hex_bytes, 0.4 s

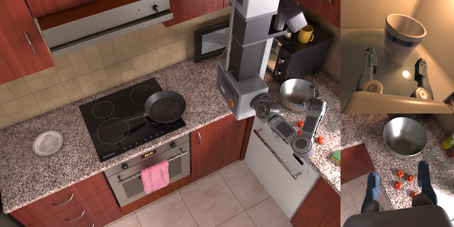R 675 1283 1110, 9 65 76, 94 -31 16, 72. L 681 1465 1820, 96 26 -6, -6 0 -100, 72. Base. Camera 1536, -5 77 64, 100 6 0

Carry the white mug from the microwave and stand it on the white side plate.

8008008008008008000007EA82A898800800800000800800800
